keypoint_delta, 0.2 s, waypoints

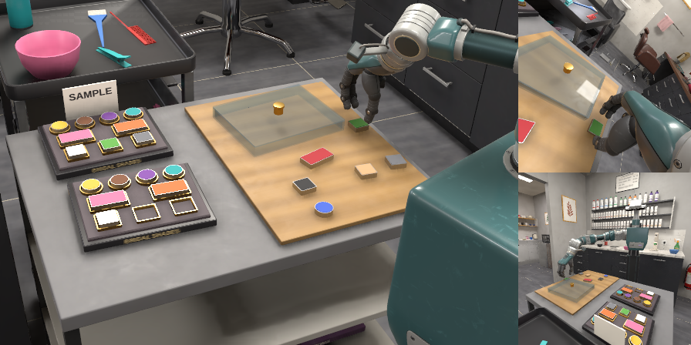R 213 679 1189, 0 100 -1, -44 1 90, 42, tips 15 18 125, 24 75 125, 7 75 125, -10 40 66, -21 39 60. Camera 734, 2 57 82, 100 -4 0

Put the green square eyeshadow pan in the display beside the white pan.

R502508502497501503501501495t500500500i500500500m500500500r500500500l500500500
